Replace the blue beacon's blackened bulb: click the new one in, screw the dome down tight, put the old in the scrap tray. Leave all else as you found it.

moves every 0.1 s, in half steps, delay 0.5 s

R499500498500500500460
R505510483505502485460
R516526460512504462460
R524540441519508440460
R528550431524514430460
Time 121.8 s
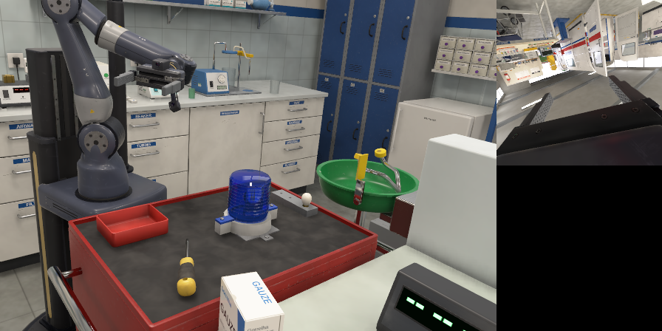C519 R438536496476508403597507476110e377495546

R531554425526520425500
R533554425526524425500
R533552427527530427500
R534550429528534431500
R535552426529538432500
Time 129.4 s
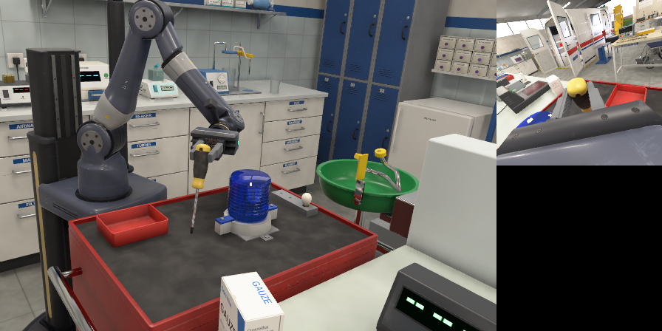C519 R477570479481514403402501520032e434501543

R499504503552500490500
R499504503552500490500
R501504502552500490500
R501504502547500490500
R501502502543500491500
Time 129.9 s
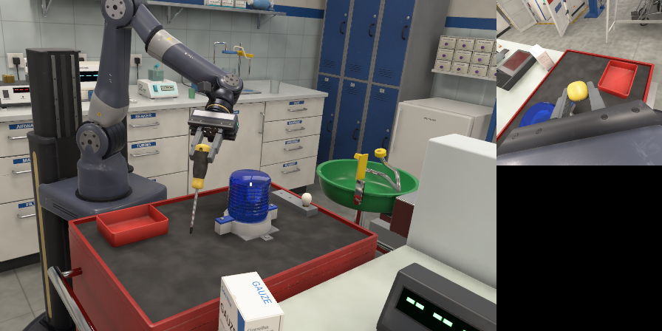C519 R477571479484559421402500520032e416495543

R499502503536500494500
R499502503528500494500
R498502501514500497500
hold
R500502500502500499500
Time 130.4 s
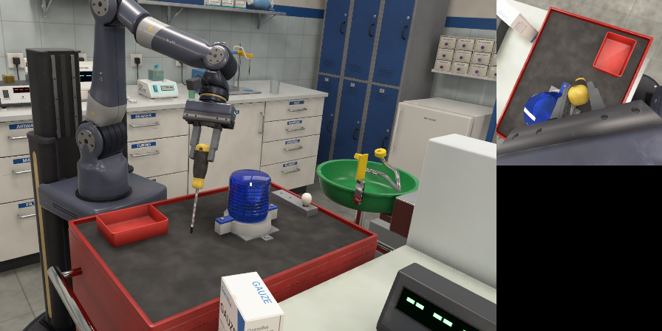C519 R477572480492589455402501520032e410494541

hold
hold
R498502501500500500490
R498502501500500500490
R497502499502500499490
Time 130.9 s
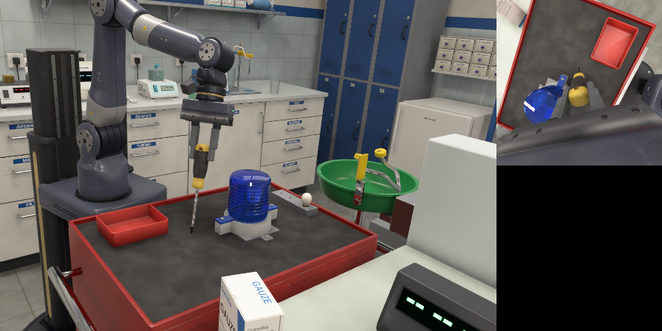C519 R477572480495595469402501519032e410494539

hold
R500496500500502500500
R499466498501510497500
R498430494502522493500
R501414491504536488500
R507420489505550485500
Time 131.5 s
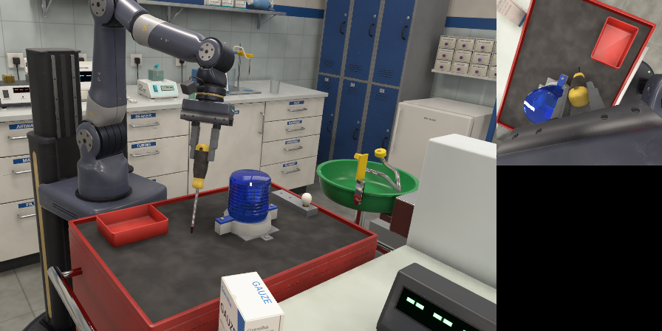C519 R477572480495595470402501519031e410494539

R516450484509568482500
R524478483510584480500
R527494482510590481500
R528496484510592481500
R528496484511592483500
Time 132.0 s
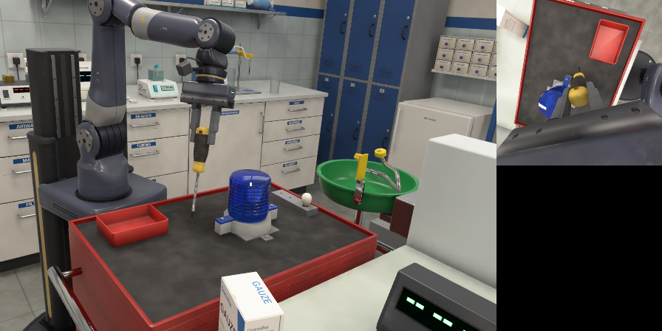C519 R477560479495596473406505535031e409494540

R527494482512594487500
R526496482512588492500
R524498483511582494500
R517502488509564495500
R511506494506544498500
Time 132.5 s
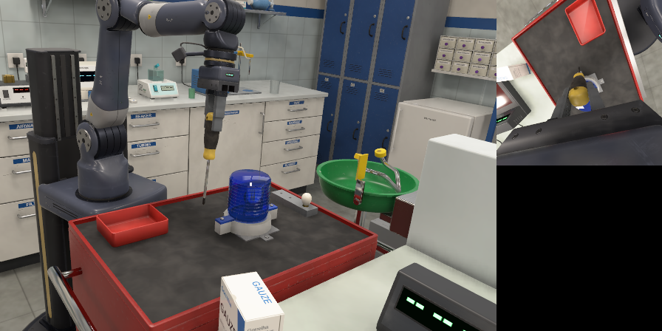C519 R484552475497599486459512590031e417496532

R505512496502524499500
R502518499502510499500
R498512501
hold
hold
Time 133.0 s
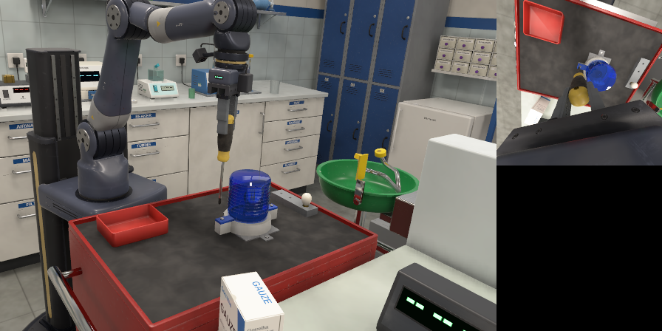C519 R490552470499600498531502595031e426501524

hold
hold
hold
hold
R499514496
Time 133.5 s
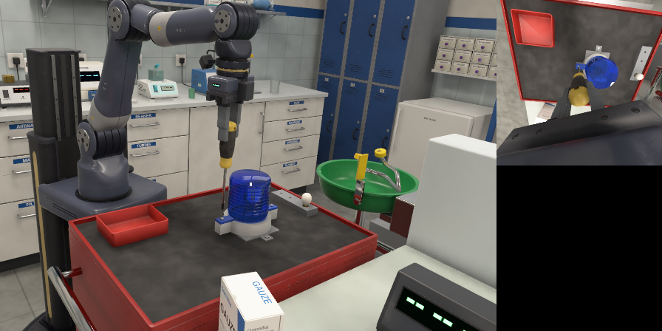C519 R491555470500600500546500589031e427502523

R500528494
R501528496
R499518498
R498510501
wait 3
R498504501500454500500
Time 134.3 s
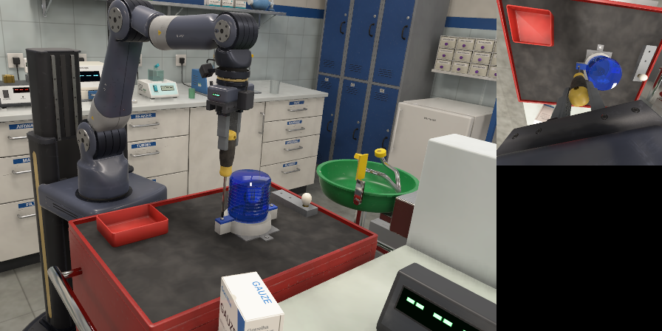C519 R492560469500600500546500589031e427502522

R499504503500406500500
R499504503500388500500
R499504503502386499500
R497504503502384499500
R497504503501384497500
R494504502499384498500
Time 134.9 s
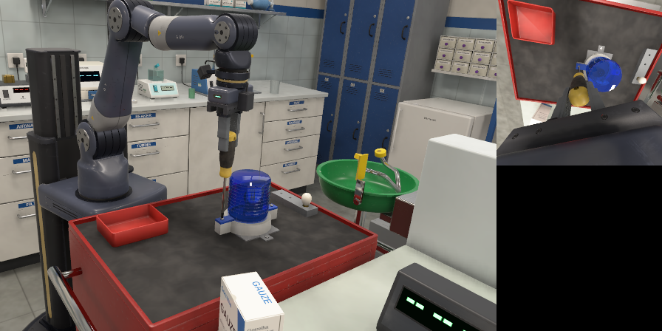C519 R492561469500600500533500594031e427502522

R494502502500384500500
R496502499500384500500
R496502499500384500500
R495502498500386500500
R495502498500386500500
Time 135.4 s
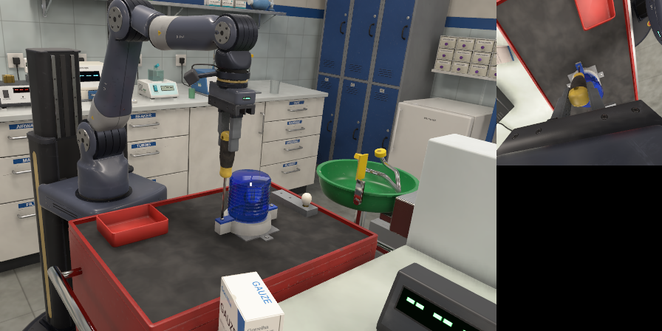C519 R492561470500600500442500581031e427502523

R495502498499386498500
R495502498499384498500
R497502497500384500500
R498502494500384500500
R498502494501386497500
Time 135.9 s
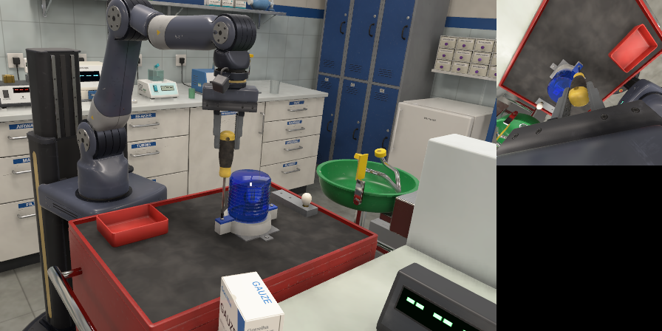C519 R491561470500600500403500476031e426501523

R499502496499386498500
R499502498499386498500
R501502496499386498500
R501502496501384497500
R501500497499392498500
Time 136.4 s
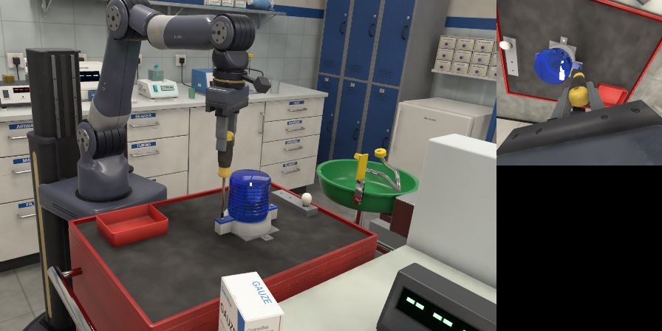C519 R490561469500600500475500403031e426501523

R502494499499432498500
R500486500500484500500
R498486501498544501500
R496492501498590501500
R495498504498610501500
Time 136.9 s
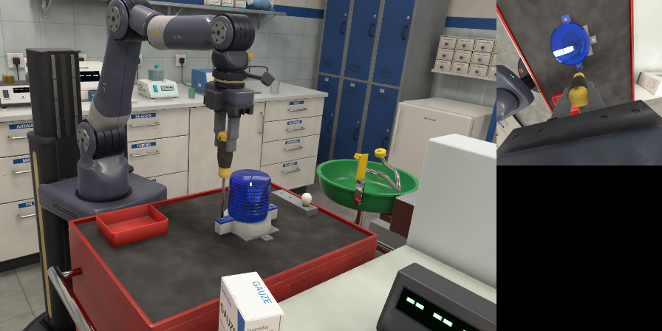C519 R490561468500600501573501432031e426502522

R495498504500614500500
R497498503500612500500
R499498503498612501500
R499500504499612503500
R499498504501614502500
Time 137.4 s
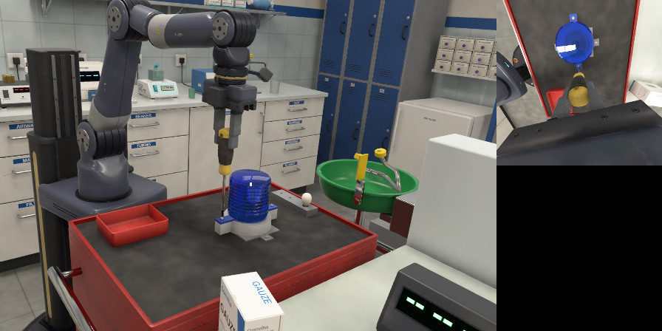C519 R491559468500600500570500428031e426501522

R501498502500614500500
R501498502498612501500
R501500502498612501500
R501500502498614501500
R501498502500614500500
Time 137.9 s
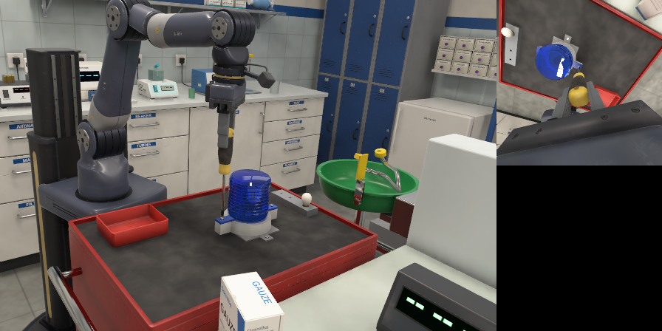C519 R490559469500600500470500405031e426501523

R500498500500614500500
R501498497498614501500
R501498497499614503500
R502498499498612501500
R499498498498614501500
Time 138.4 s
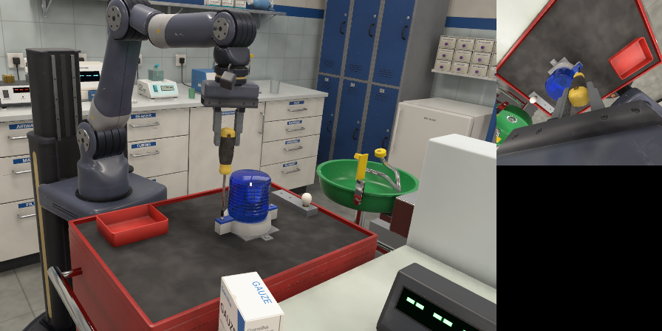C519 R491559470500600500402500481031e426501523

R497498499498614501500
R499498496500614500500
R499498496500614500500
R497500497498606501500
R497508499498566501500
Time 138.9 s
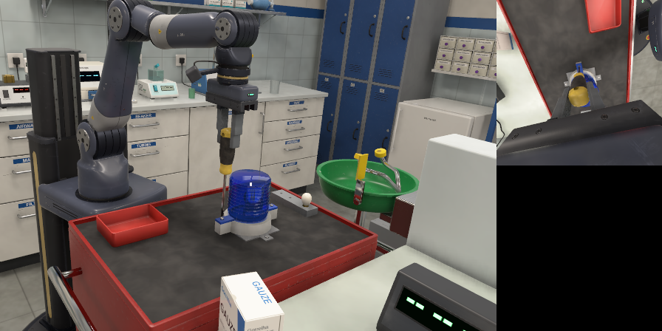C519 R492559469500600500429499571031e427502523

R498514501
R498510501
R498502501500500500500
hold
hold
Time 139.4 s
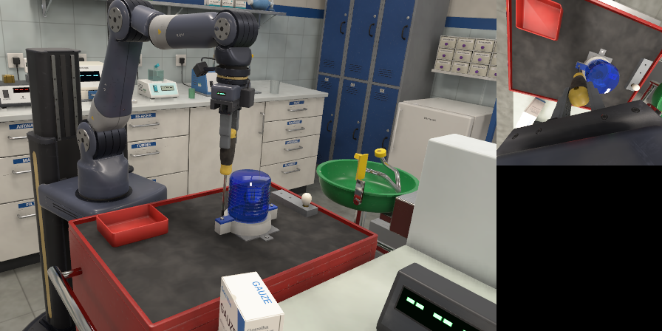C519 R492559468500600500537500593031e427502522

R498502501500452500500
R499504503502404499500
R499504503502386499500
R497504503500384500500
R497504503500384500500
R494504502500384500500
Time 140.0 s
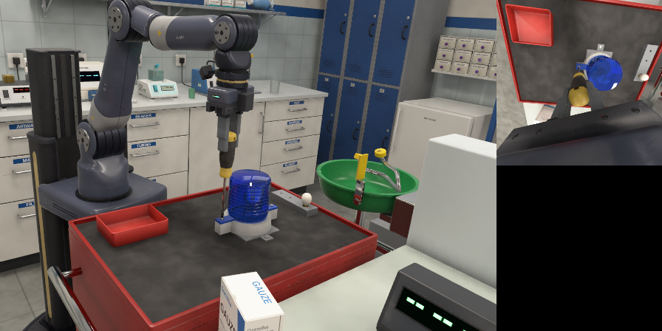C519 R492561469500600500546500589031e427502522

R494504502502384499500
R494504500500384500500
R496504499500382500500
R496504499500384500500
R495504498500384500500
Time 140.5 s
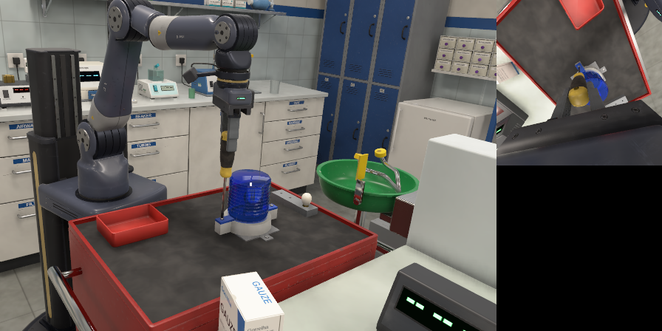C519 R492561469500600500461500592031e427502523

R495504498500386500500
R495504498499386498500
R495504498499382498500
R496504495499384498500
R498504494500384500500
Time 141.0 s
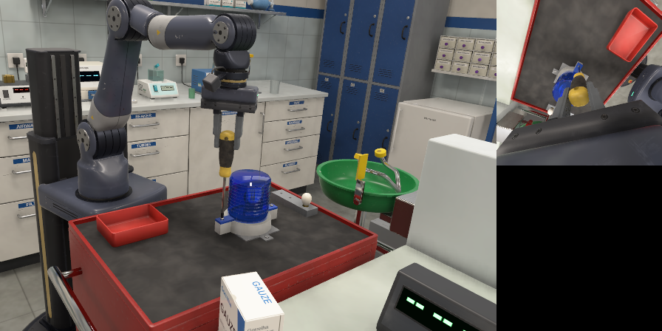C519 R491561470500600501400500498031e426501523

R498504494499384498500
R499504496499384498500
R501504496499384498500
R501504496499384498500
R501504497499384498500
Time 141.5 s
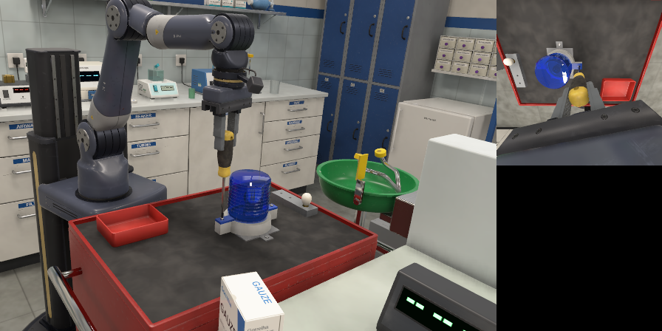C519 R490561470500600501454501411031e425501523

R501502497499392498500
R501494497499430498500
R499488498499482498500
R498488501498542501500
R497492503498590501500
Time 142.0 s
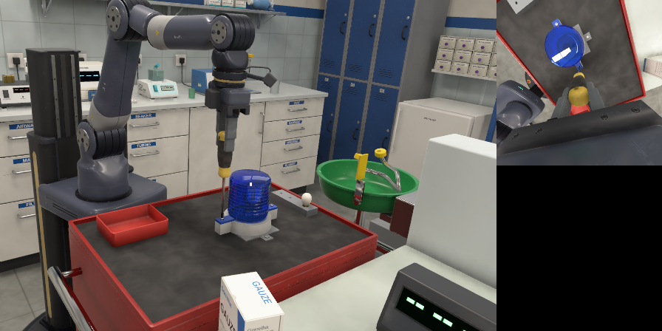C519 R490561469500600501548501412031e426501522

R497498503500610500500
R497498503500612500500
R497498503501614502500
R498498505499614503500
R499500504498614501500
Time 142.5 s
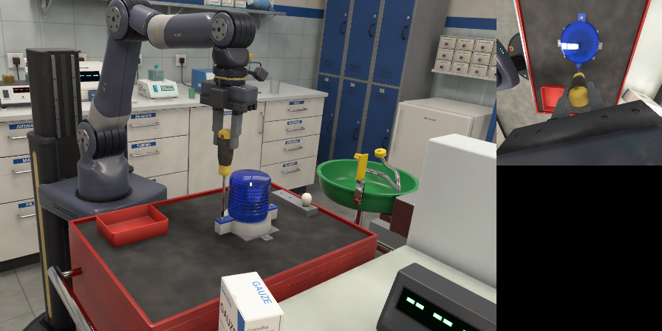C519 R490559468500600500583500444031e426501522

R499500503498614501500
R499498503500614500500
R501498502500614500500
R501498502498612501500
R501498502498614501500
